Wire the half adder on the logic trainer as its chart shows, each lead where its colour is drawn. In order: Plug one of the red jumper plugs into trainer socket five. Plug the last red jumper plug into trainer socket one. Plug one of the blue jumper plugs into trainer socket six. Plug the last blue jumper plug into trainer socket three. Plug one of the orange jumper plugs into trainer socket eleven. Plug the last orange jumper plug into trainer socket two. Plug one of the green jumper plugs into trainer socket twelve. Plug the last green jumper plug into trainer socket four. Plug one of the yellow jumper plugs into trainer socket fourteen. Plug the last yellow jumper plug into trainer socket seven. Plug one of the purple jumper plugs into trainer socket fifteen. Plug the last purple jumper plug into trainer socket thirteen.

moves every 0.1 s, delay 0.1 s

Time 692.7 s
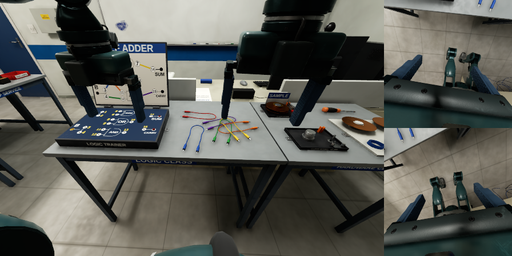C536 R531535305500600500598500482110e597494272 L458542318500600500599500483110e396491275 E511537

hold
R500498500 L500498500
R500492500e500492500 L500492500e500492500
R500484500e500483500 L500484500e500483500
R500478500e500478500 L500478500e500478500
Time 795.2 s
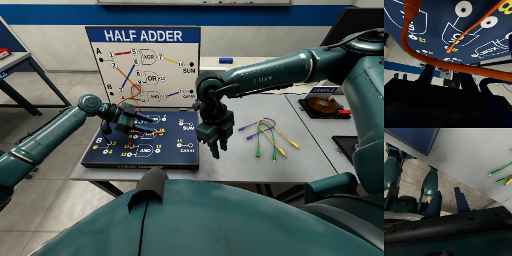C549 R524598307524594476570500571029e584531323 L458612346576564515481499598041e393576267 E487550

L511516501
L508516501
L505515501
L502512501
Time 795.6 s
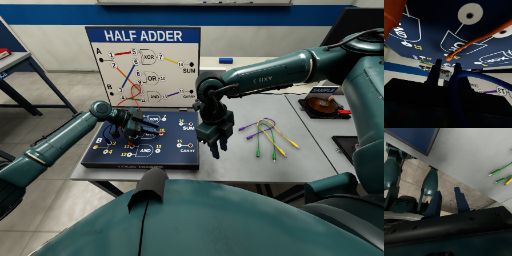C549 R524598307524594476570500571029e584531323 L463619346576564515481499598030e396579268 E487550

L501508501
L500504500
hold
hold
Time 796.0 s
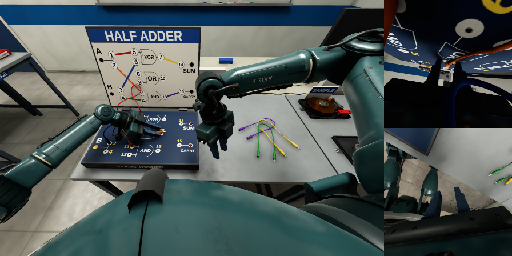C549 R524598307524594476570500571029e584531323 L463621346576563515481499598030e397580268 E487550

L500503500499500500470
hold
hold
L500503502501499501500
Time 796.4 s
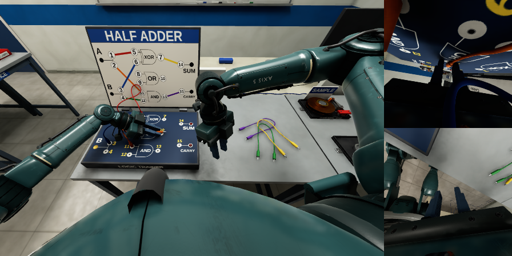C549 R524598307524594476570500571029e584531323 L463622346576563514481501598012e397580268 E487550

hold
hold
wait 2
R505500503500504500500 L498490501499505507500
R510500505500508500500 L496477501499512514500
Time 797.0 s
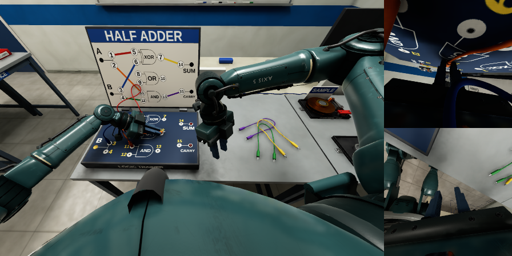C549 R524598307524594476570500571029e585531323 L463621346575564514482500598010e397578269 E487550

R515500506500512500500 L495466502499517520500
R518500507500515500500 L491464502500520525500
R519500508500516500500 L487467503502522527500
R519500509500516500500 L484473504504522526500
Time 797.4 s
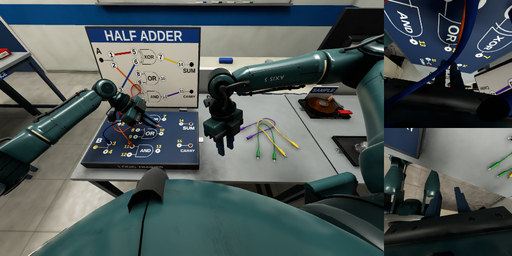C549 R531598310518594472583500556029e595532317 L460607347552585496509499600010e401562283 E487550

R518500509500515500500 L480478506506522525500
R518500509500515500500 L477481507508522525500e509468514
R519500508500516500500 L475484508510522524500e503470508
R519500508500516500500 L474486508513522523500e498476504
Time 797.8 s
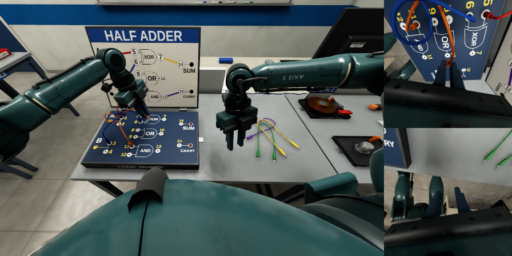C549 R539598314511594468594501535029e605533310 L451597350514599494542500591010e405548289 E487550

R518500509500515500500 L474487508514522521500
R518500509500515499500 L473486508516522520500
R517500508500514499500 L473488508517523518500
R514500507500512500500 L473493508517525515500
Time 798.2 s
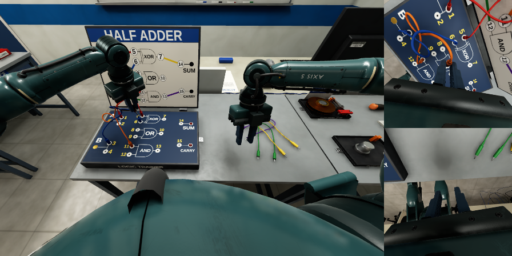C549 R547598318504594467599500512029e612534304 L439591353484597516570500572010e399541286 E487550

R510500505500509500500 L471502509515528511500
R506500503500505500500 L469511508513530507500
L467519508512531504500e465510462
L468523508511531503500e469511461
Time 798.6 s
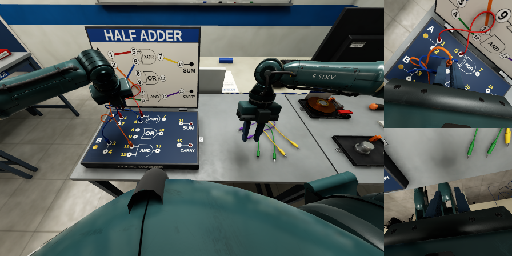C549 R551598320500594466600500500029e615534301 L426593357483588545594500535010e385544273 E487550

L471531507511532502500e475514463
L477536506510531500500e482515469
R500500500 L484531504508524499500e490512480
L490524503506517499500e495508489
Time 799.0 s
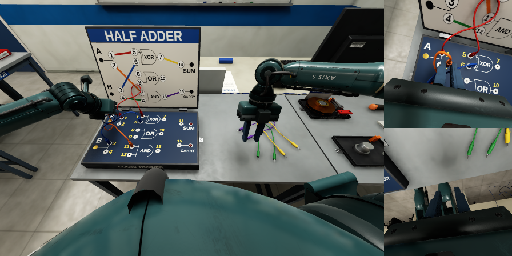C549 R551598320500594466600500500029e615534301 L413608359508579561599500486010e377550260 E487550

L497512502
L499504500500502500500
hold
L500500500500500500500
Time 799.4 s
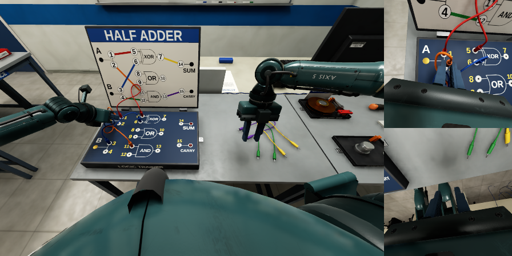C549 R551598320500594466600500501029e615534301 L412611359513577562598500479010e377550259 E487550

hold
L500501500
L498506500
L496512500
L497514500
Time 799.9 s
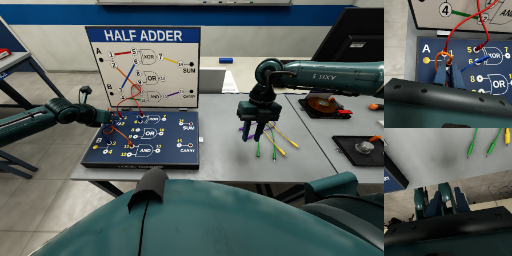C549 R551598320500594466600500501029e615534301 L411614359513577562598500479010e377551259 E487550

L499513500
L500511500
L500510500
L500512500
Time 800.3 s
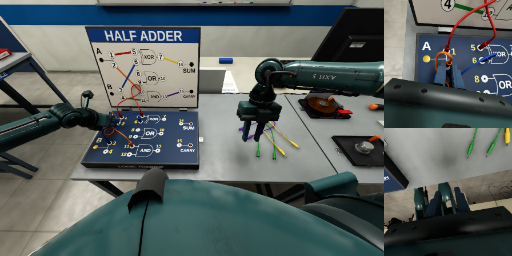C549 R551598320500594467600500501029e615534302 L411617360513576563598501479010e377553259 E487550

L500514500
L500515499498500500500
L500516498
L500516497
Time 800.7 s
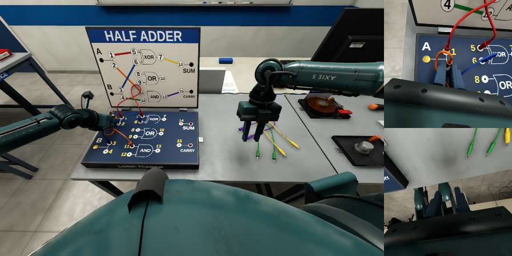C549 R551598320500594466600500501029e615534301 L411619360514576563598500479010e377554259 E487550

L499510497
L499512496
L499514496
L499515495
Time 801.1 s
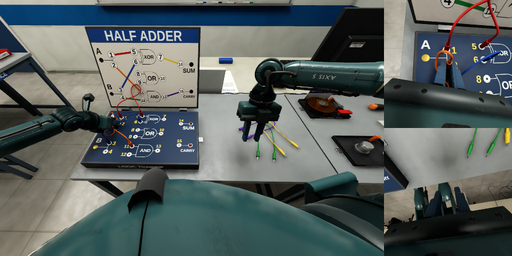C549 R551598320500594467600500501029e614534301 L411620360514575565598501479010e377555259 E487550

L499516496
L499514496
L499515496
hold
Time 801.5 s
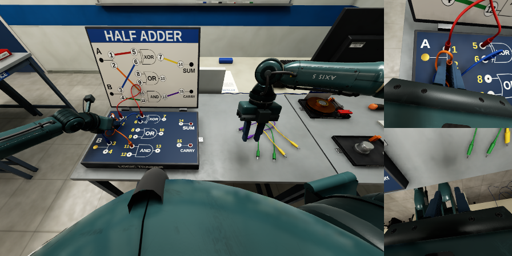C549 R551598320500594467600500501029e614534301 L411620360514575565598500479010e377555259 E487550

hold
L499516496
L499517496
L499518496
hold
L499519496
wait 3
L499513498
L499506500
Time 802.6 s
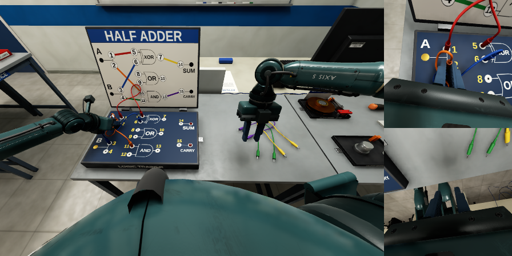C549 R551598320500594467600500501029e614534302 L411620360514574565598500479010e377555259 E487550

L499502502
L499499503
L499498503
hold
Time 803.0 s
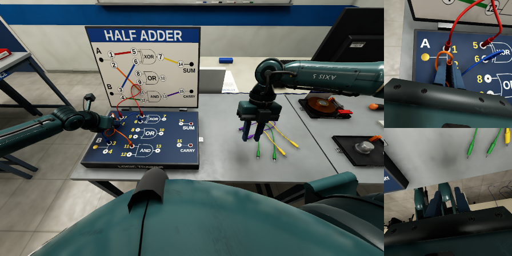C549 R551598320500594466600500501029e615534301 L411620359514577562598500479010e378554259 E487550

hold
R500501500500500500521 L499500501501500500520
L500501500
hold
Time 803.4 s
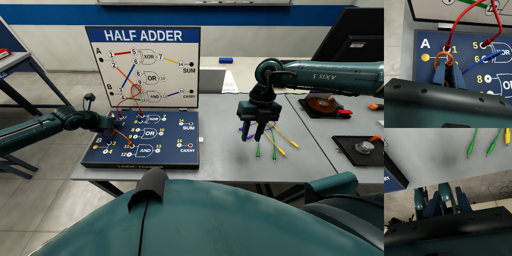C549 R551598320500594466600500501043e615534301 L411620359514577562598500479022e378555259 E487550

R500501500 L500500499
L499495497
R500500500 L498488494
R501500500499501500500 L498482492499499500500
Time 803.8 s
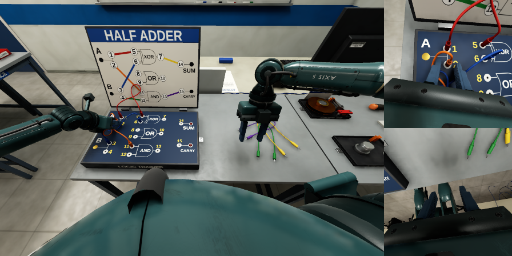C549 R551598320500594466600500501050e615534301 L411618358514577563598500479030e377554257 E487550

R503503502498502500500 L497478492498497501500
R508510505494505500500 L497472493496492501500
R514517509489509501500e498503502 L495467495493486501500e498493498
R523526514482513502500 L492465498488479501500e504480514
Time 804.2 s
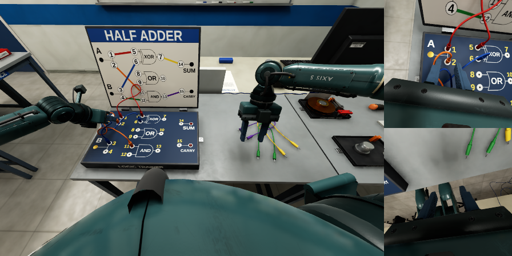C549 R556604323495589454599501490050e615536301 L409604355503582557600500495030e375550256 E487550

R529532519478516503500 L488466501485474500500e509473524
R532535519477516505500 L487470503486473499500
R531533518479514506500 L488479502487476498500
R526527514483510505500 L490486501490482498500
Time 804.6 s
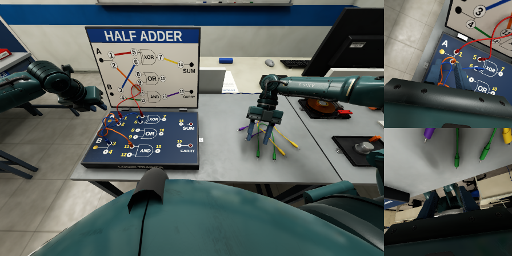C549 R569618330476568431595500468050e609544307 L404592355487592538595500532030e379541266 E487550

R519520509488505503500 L494490501494488498500
R510512505494502502500 L497495501497494499500
R504504502
hold
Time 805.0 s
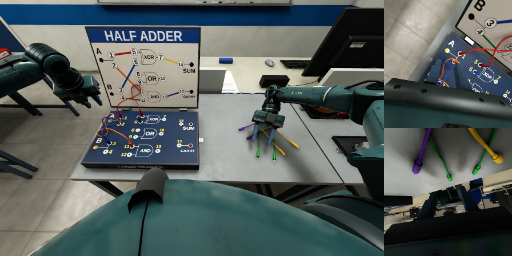C549 R573622332472561426594500465050e604550310 L403590356486593533592500540030e382540269 E487550

L500500500
R500500500500500500479
R499505495
R499511489
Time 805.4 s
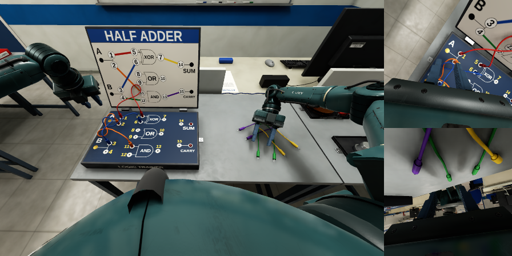C549 R573623331472561426594500465037e604550310 L403590356486593533592500539030e382540269 E487550

R499514486500500499500
R499514486
R499514490
R499515494
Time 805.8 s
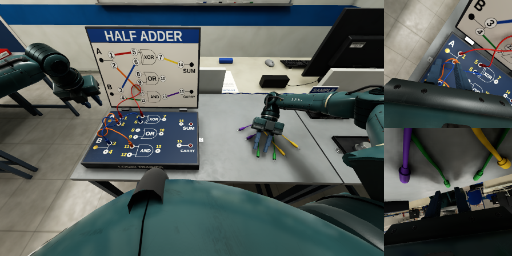C549 R573629326473561426594499465029e606552308 L403590356486593533592500539030e382540269 E487550

R499513497
R500509500
R500505500
R500504500501500500470
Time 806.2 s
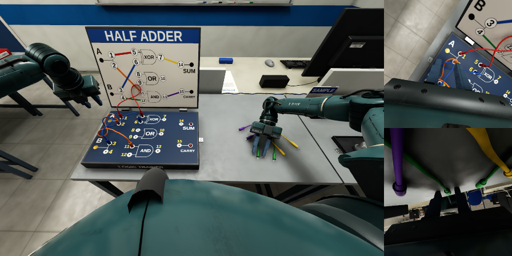C549 R572632325473561426594499465030e605554309 L403590356486593533592500539030e382540269 E487550

hold
hold
hold
hold
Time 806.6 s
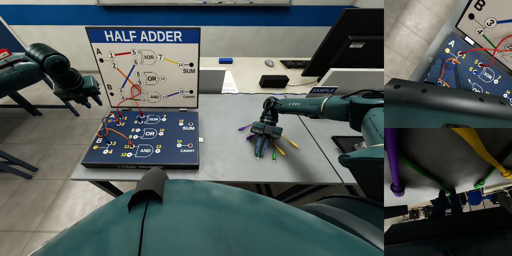C549 R573632325473561426594499465011e605554309 L403590356486593533592500539030e382540269 E487550

hold
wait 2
R494494504503501500500
R490483509506501499500
R485476514507501497500
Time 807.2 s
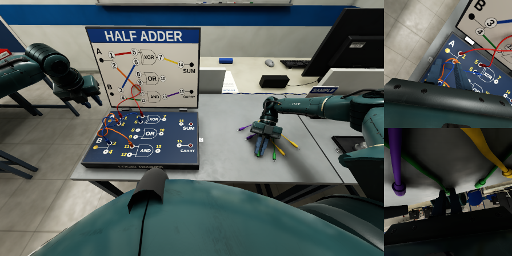C549 R571630326472563428593500464010e606551308 L403591356486593533592500539030e381540269 E487550

R479475519507501497500e498483505
R475478522507501498500
R474481523506501498500
R474482524506501498500
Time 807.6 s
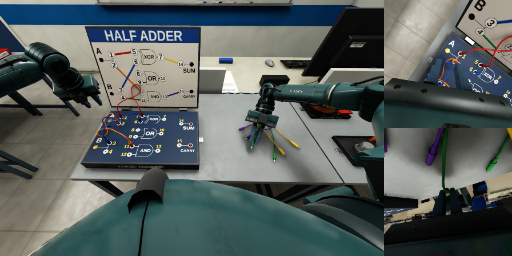C549 R560619336474572436593500463010e604545311 L403590356486593533592500539030e382539269 E487550

R475482524506501498500
R476479522508500497500
R479474518510500496500
R488468510514498495500
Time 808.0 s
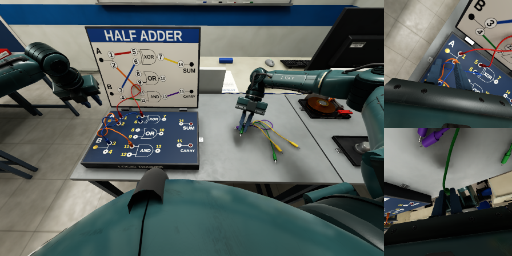C549 R551611344477579444593500463010e599541315 L403590356486593533592500539030e382539269 E487550

R496461504517497494500e514473490
R502459500519497493500e518472485
R504459498519496493500
R505459497519496493500
